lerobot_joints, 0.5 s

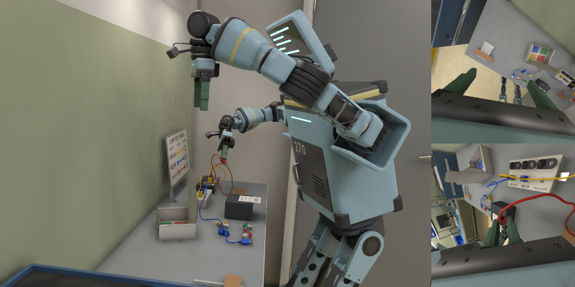R joints 104 103 -101 118 -50 60 0, 323 -383 205, 18 70 -70, 5 -71 -70, 17. L joints 132 29 -84 65 -77 116 -140, 538 234 486, 0 0 -100, 0 -100 0, 110. Torso joints 480. Base. Camera 688 1216 542, -20 -97 -16, -98 19 5
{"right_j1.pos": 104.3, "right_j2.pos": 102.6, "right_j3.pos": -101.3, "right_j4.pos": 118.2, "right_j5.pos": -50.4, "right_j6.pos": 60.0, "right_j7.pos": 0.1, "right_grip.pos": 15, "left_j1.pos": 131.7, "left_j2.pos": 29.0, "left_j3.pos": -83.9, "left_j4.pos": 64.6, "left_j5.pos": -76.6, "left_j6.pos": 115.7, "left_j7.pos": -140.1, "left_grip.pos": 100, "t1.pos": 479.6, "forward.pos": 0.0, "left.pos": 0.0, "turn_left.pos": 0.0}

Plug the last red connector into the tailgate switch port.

{"right_j1.pos": 106.0, "right_j2.pos": 97.5, "right_j3.pos": -105.2, "right_j4.pos": 104.8, "right_j5.pos": -44.7, "right_j6.pos": 61.2, "right_j7.pos": -49.8, "right_grip.pos": 0, "left_j1.pos": 131.7, "left_j2.pos": 29.0, "left_j3.pos": -83.9, "left_j4.pos": 64.6, "left_j5.pos": -76.6, "left_j6.pos": 115.7, "left_j7.pos": -140.1, "left_grip.pos": 100, "t1.pos": 479.6, "forward.pos": 0.1, "left.pos": 0.1, "turn_left.pos": 0.0}
